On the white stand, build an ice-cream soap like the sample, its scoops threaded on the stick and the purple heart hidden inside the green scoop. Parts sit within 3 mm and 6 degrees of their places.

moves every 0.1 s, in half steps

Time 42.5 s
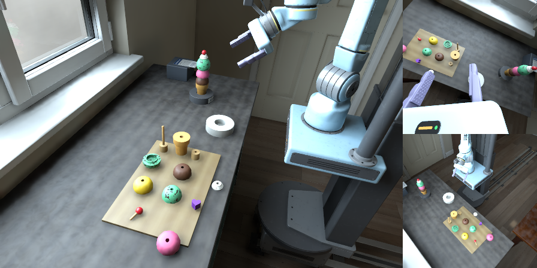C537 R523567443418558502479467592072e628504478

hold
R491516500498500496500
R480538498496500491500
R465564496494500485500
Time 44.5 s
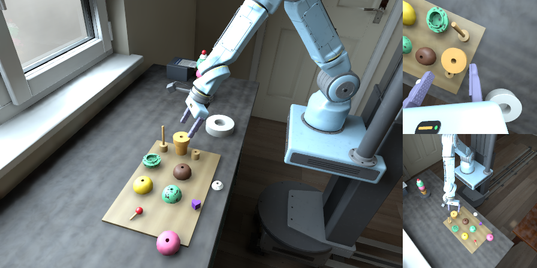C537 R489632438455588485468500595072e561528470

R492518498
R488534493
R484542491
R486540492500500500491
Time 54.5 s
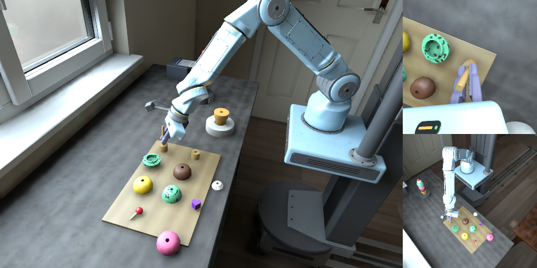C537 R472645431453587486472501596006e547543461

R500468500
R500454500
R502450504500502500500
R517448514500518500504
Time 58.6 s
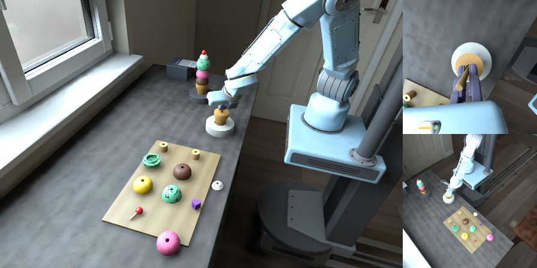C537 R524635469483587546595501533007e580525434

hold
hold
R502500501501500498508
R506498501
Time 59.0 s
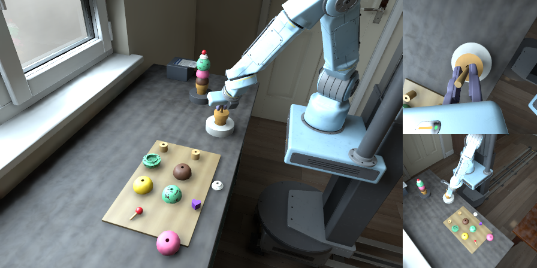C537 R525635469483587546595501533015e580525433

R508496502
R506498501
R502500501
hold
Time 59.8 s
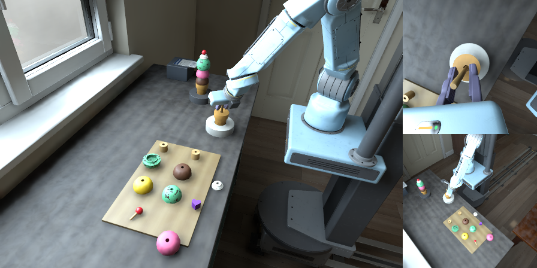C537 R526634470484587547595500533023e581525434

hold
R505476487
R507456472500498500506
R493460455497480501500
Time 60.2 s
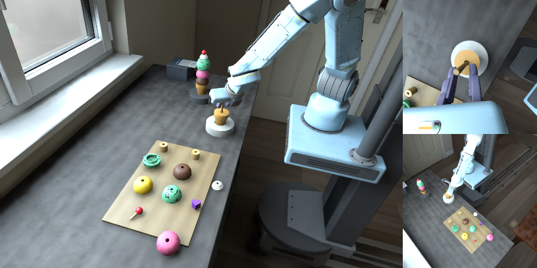C537 R527629467483587546594501533024e585522435

R474478441498458499511
R460496436501446498500
R453508432500438500508
R451516433498436499500
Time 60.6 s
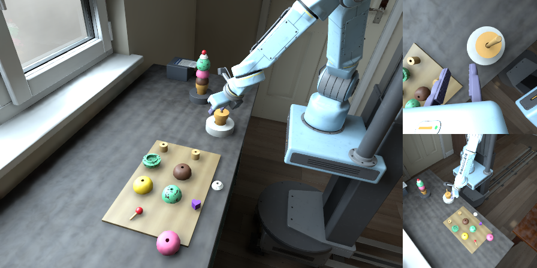C537 R519627453467587536575500566042e587521436

R451518433498434499508
R450520430500434500500
R450518430498434499508
R451518428498432499500
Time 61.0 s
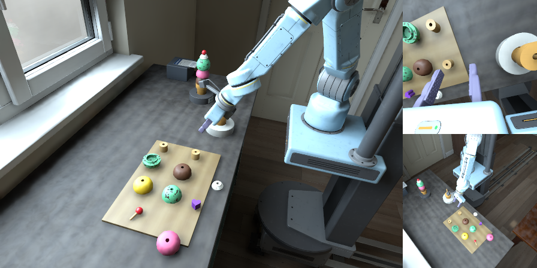C537 R508631437454587516534500594056e581523436

R452520431498432499508
R453522429499432497500
R452522431499434497507
R454526435498438499500e425534556
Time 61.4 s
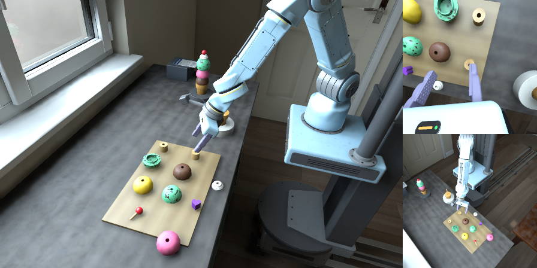C537 R498635422453588493483499599070e568528445

R456532436497442498500e421544559
R465534452497458498500e432544547
R474534474497476501500e452538523
R487522486e475524507
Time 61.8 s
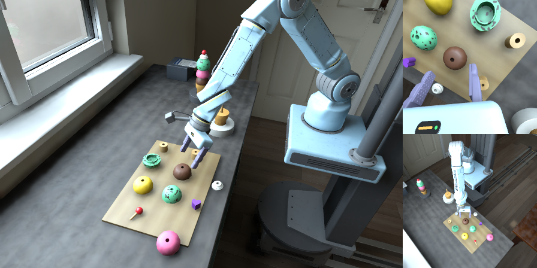C537 R490642412458588477453500588070e555536454

Re492508502
hold
hold
R493518496501498498500
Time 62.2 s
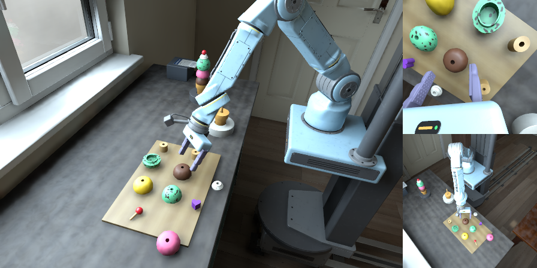C537 R489643411458588477452501588070e554537454

R488534493
R484542491500500500500
R488538489499500502494
R494532487
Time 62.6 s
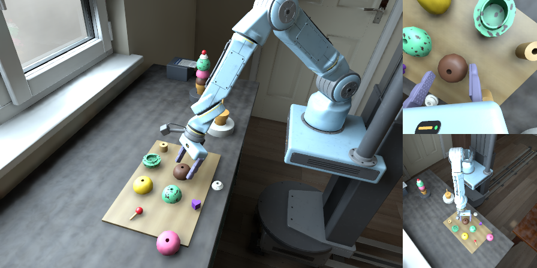C537 R486651409458588476452501588069e550544449

R498520487
R500508491
hold
R500500500
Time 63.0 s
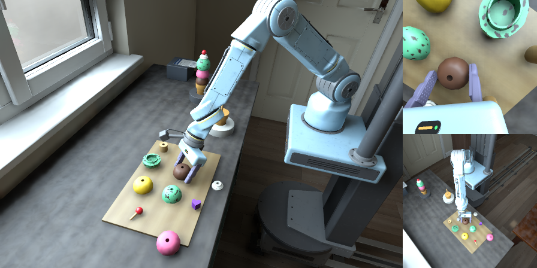C537 R486654407458588476452501588064e549546446

R500500500500500500489
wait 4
R500500500500500500497
hold
hold
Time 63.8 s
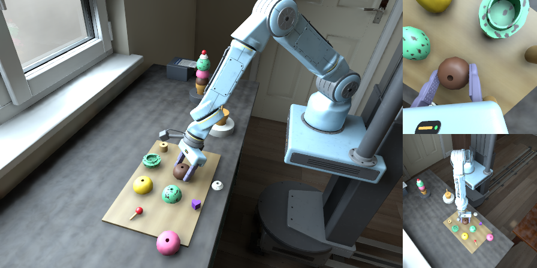C537 R486654407458588476452501588055e549546446

R505478507500506500500
R511456518500516500500
R525446537500536500500
R536448557500554500500
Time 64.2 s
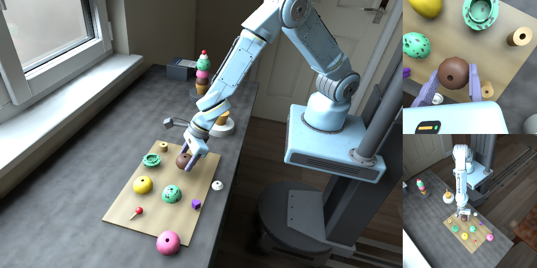C537 R490645413455588485470501595055e556539445

R544446569502564501500e587448444
R547446575502568501500e585454452
R549448576502572501500
R550448579502572501500
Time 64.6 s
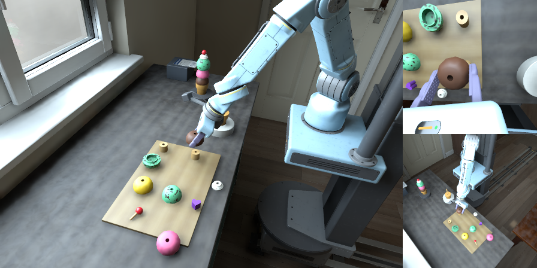C537 R500634429453588509520501598055e573528435

R552450578500572500500
R555450577500572500500
R555450577502572501500
R554450575502572501500
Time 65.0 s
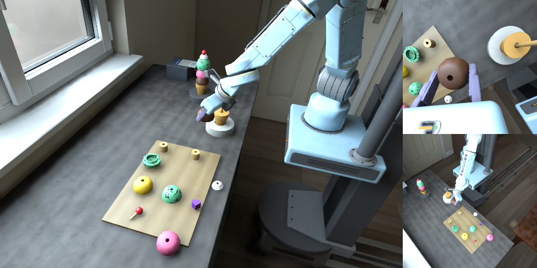C537 R512623446464588531568502573055e586521436

R554452575503570499500
R550454570503566499500e531482515
R541462553500552500500e524486511
R529474537500536500500e515490511
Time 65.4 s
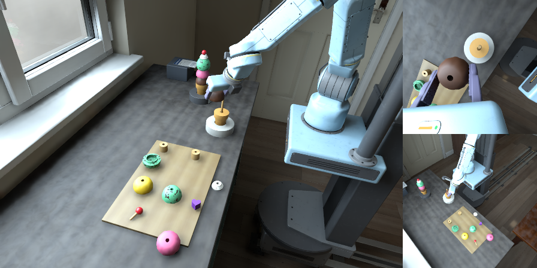C537 R522614459481588543593502538055e593516440

R516488521501520498500
hold
R500498500
hold
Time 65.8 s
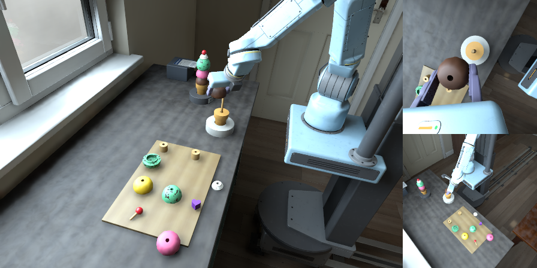C537 R524613461484588545595501532055e593516441

R502500504
R514504524503496499500
R524506546504494498500
R527512550502494497500
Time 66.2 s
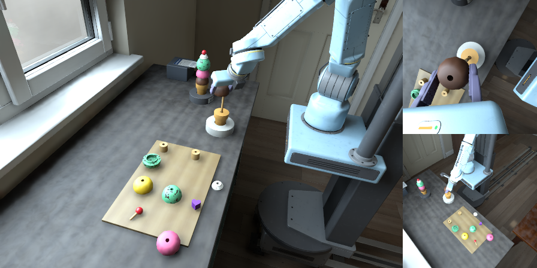C537 R527614468484587546594499535055e594514443

R525518542501494498500
R514522524
R504522509
R500516500
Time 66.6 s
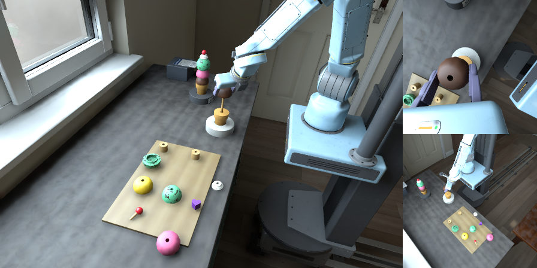C537 R530619472483587546593498537055e593515444

hold
hold
hold
R500518500
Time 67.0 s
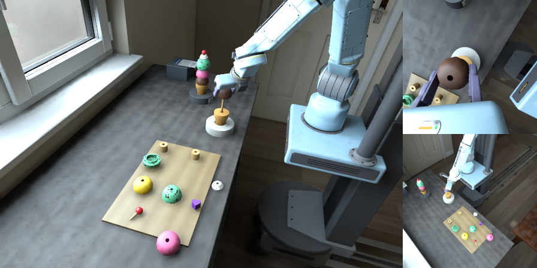C537 R530620472483587545593499537055e593515444

R500538500
R498548499
R499550502
R500548500
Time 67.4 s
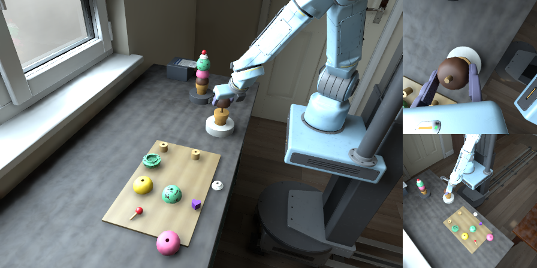C537 R530631472484587546593498537055e586520438

R500544500
R500532500
R500518500
R500506500
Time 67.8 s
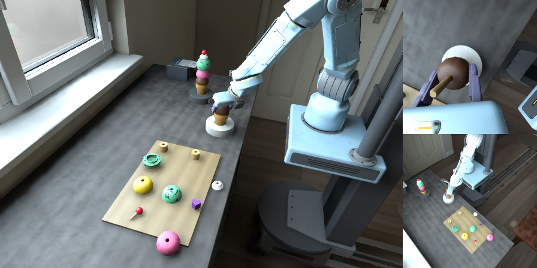C537 R530637472484587546593498537055e581524434

R500502500
hold
hold
hold
R500500500501498498507
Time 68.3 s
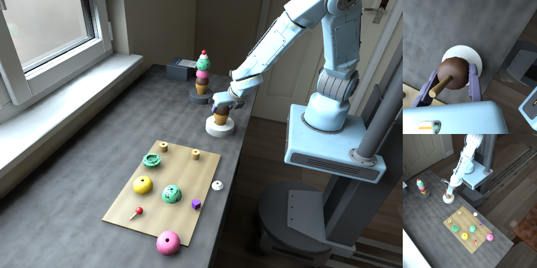C537 R530637472483587545593499537055e581525434

hold
hold
hold
R502500501500500500508
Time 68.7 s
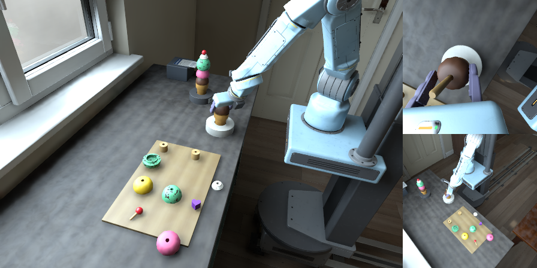C537 R530637472484587546593498538064e581525434

R508498502
R510496503
hold
hold
hold
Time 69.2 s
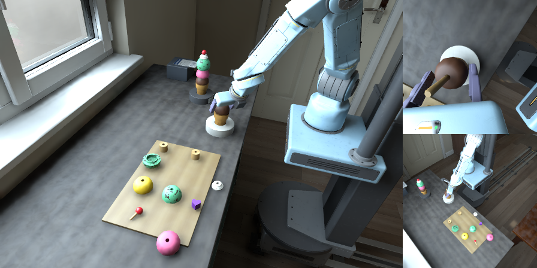C537 R531636472483587546593498538070e582524434

R503474490e524486507
R506452478500506500500e542472515
R500454459499524502500e530482508
R489470443496546502500e506502490
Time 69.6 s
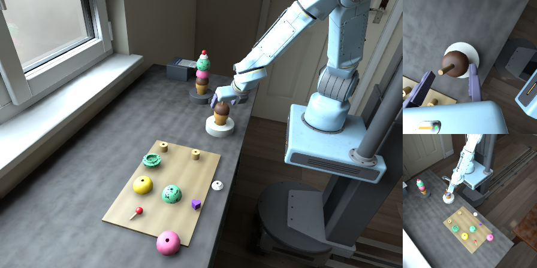C537 R532629468487588546595499530070e588520436

R483488433496560502500e486522472
R479498431496568502500e471534463
R476506429496570502500e463542460
R478508430495572504500e462544462
